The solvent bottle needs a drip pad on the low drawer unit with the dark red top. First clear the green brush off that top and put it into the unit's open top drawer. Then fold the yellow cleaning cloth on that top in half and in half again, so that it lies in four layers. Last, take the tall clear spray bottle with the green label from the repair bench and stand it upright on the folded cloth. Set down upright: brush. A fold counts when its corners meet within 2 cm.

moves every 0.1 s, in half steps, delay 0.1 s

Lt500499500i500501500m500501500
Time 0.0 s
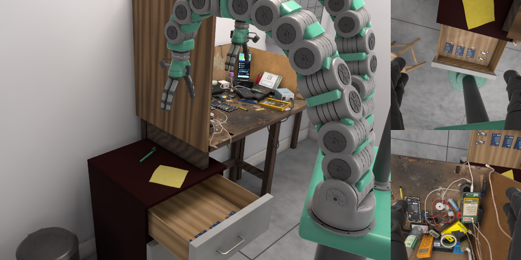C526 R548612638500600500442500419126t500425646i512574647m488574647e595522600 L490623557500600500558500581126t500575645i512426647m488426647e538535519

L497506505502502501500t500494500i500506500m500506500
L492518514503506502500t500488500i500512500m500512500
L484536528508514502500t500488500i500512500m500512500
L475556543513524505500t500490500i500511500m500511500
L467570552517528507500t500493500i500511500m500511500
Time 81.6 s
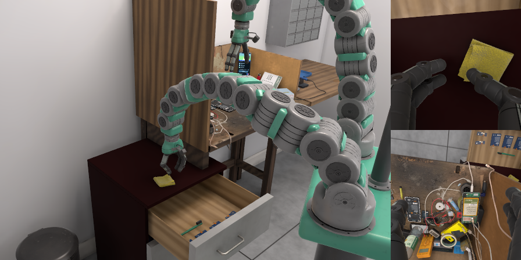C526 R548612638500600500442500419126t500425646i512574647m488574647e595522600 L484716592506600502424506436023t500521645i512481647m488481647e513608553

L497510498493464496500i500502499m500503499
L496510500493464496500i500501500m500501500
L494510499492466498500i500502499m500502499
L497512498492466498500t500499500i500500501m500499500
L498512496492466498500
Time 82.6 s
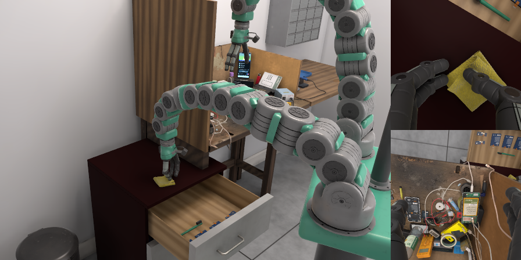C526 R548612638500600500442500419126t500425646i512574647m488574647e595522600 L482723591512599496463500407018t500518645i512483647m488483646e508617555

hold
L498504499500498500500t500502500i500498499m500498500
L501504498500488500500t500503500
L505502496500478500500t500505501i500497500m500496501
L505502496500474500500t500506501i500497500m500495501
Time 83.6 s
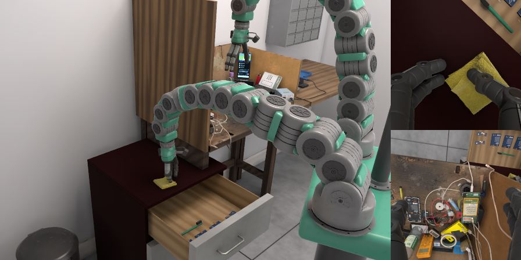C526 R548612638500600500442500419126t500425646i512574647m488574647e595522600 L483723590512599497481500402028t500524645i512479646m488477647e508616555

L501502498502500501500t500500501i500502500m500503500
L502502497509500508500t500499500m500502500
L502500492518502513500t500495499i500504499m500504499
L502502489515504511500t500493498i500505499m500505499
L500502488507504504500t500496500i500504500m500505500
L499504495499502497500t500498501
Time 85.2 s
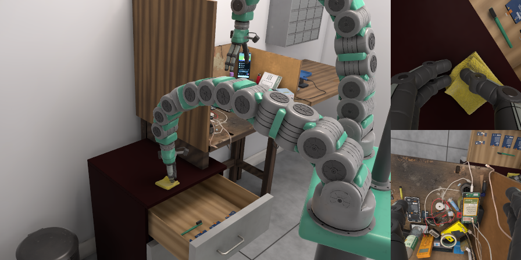C526 R548612638500600500442500419126t500425646i512574647m488574647e595522600 L483724588513599502506501400012t500514644i512485646m488486646e508613553

Lt500506502m500495501
L501504498t500506502
Lt500506502
hold
L501500498t500506502
L501496498t500506502
L502486501t500506502m500500501
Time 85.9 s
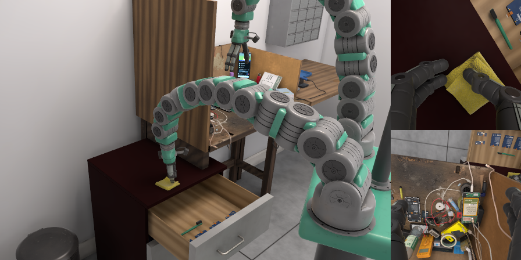C526 R548612638500600500442500419126t500425646i512574647m488574647e595522600 L483723588513599502507501400020t500519645i512482647m488481647e508613553

L498476503501502503500t500507501i500496500m500498500
L485466505502506508500t500504500i500495500m500497500
L474464505504512516500t500500499
L470470508506512517500
L474478508505510515500t500498499
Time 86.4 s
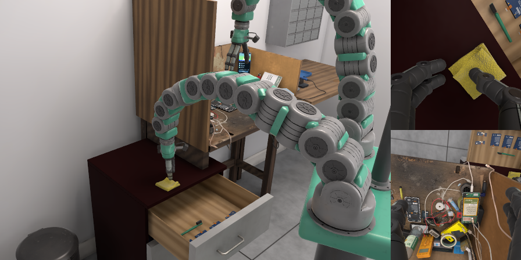C526 R548612638500600500442500419126t500425646i512574647m488574647e595522600 L480717589507600503503503400031t500526647i512478647m488478647e510606552

L485486503502506508500
L495494501
hold
hold
R497504512t500503500i500498500m500498500 L492494493
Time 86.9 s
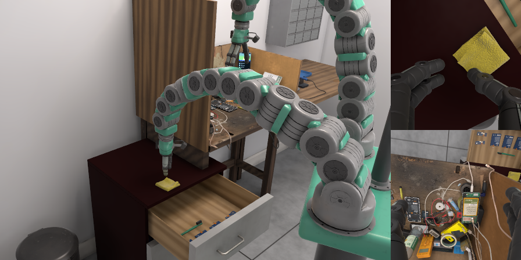C526 R548612638500600500442500419126t500425646i512574647m488574647e595522600 L477714590501600505498505400030t500524646i512477647m488477647e511604552

R493512531502502501500t500508500i500492500m500492500 L483488485
R486522555507504504500t500512500i500488500m500488500 L471482471
R481530577510506506500t500511500i500489500m500489500 L461476456
R477536591515508511500t500509499i500490499m500490499 L453472438
R475538594520512514500t500506500i500489500m500489500 L449474424
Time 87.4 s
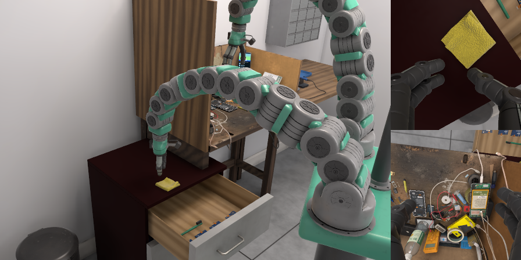C526 R545618653496600506439502421104t500439646i512560647m488560647e591527609 L469709581500600506498506400030t500524646i512477647m488477647e506599545

R477538595525514517500t500505500i500491500m500491500 L450482411
R476538597528514519500t500505500i500495500m500495500 L454488404
R477540595530516520500t500506500i500497500m500497500 L457490403
R478542594530516520500t500502501i500495500m500495500 L456490405
R478542594529512522500t500498500i500499500m500499500 L454488404499500502500
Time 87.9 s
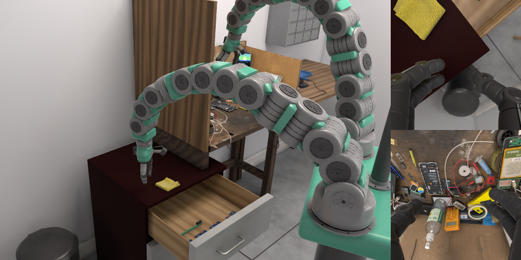C526 R538628679484594529428509432087t500446646i512551647m488551647e588535616 L456705556501600506498506400030t500524646i512477647m488477647e498594528

R478540594528510523500t500502500 L454488404
R479542592529508526500t500508500i500495500m500495500 L456488405
R481544596528504528500t500503500i500501500m500501500 L455490402
R479542595526502531500 L456490405
R478542596525502533500t500498499 L456490405
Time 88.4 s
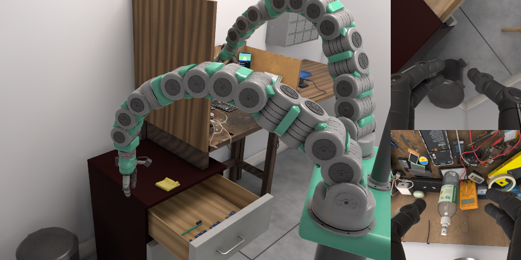C526 R533638702469582549422508437081t500450646i512548647m488548647e586544625 L446702533500600506498506400030t500524646i512477647m488477647e492592513

R477546591522502529500 L462490415
R478546582518500525500 L469492431
R482534559513500517500 L478494450
R488526537508500510500 L488496470
R494510518506500506500 L494498487
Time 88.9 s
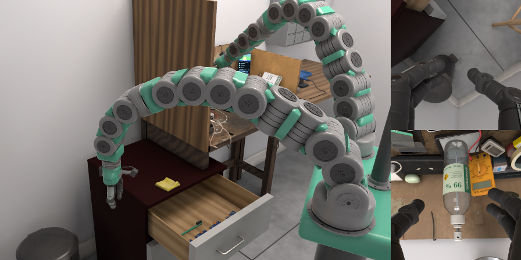C526 R527648722454566560421500439085t500448645i512550647m488550647e587560643 L437700515500600505498505400030t500524646i512477647m488477647e486591498

R499504506 L498500496
R500500500
hold
R499502502t500504500i500498500m500498500
R492510509
R483520518t500509500i500495500m500495500
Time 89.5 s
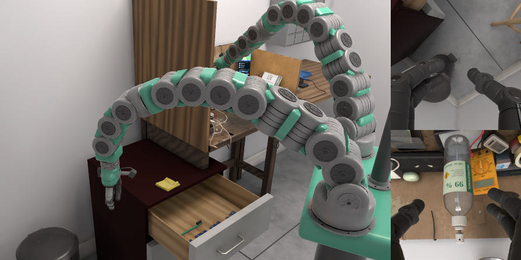C526 R526649724453564561421500439083t500450645i512550647m488550647e587562645 L437700514500600505498505400030t500524646i512477647m488477647e485591498

R473534530t500499500i500500499m500500499
R465544540t500503500i500497500m500497500
R465542540t500498500
R472538532t500505500i500493500m500493500
R478528526t500510500i500488500m500488500
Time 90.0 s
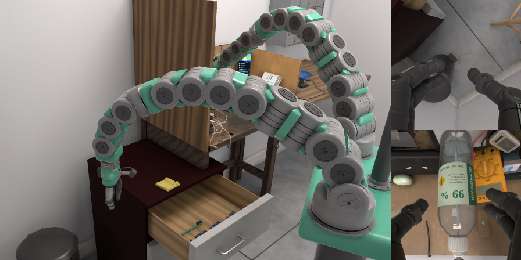C526 R519658732453565560421500439075t500453645i512546647m488546647e580573653 L437700514500600505498505400030t500524646i512477647m488477647e485591498

R484518519i500488500m500488500
R492512509t500511500i500488500m500488500
Rt500511500i500488500m500488500
Rt500501500i500499500m500492500
Rt500506499i500495499m500497499
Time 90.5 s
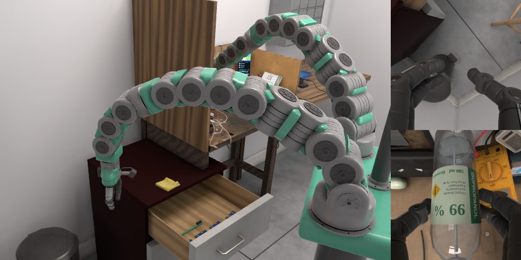C526 R516661735453564561421500439053t500463646i512535647m488532647e578576655 L437700514500600505498505400030t500524646i512477647m488477647e485591498

R499502502t500512497i500491498m500494498
Rt500517496i500488497m500491497
R500496500i500488498
R500490500t500516497i500486498m500489498
R500474500
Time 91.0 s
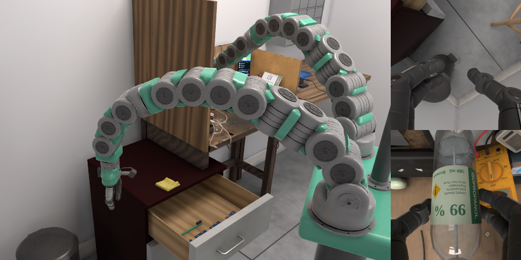C526 R516661735453564561421500439051t500465645i512535647m488532646e578576655 L437700514500600505498505400030t500524646i512477647m488477647e485591498

R500460500i500485497
R499460502
R499468502
R500482500
hold
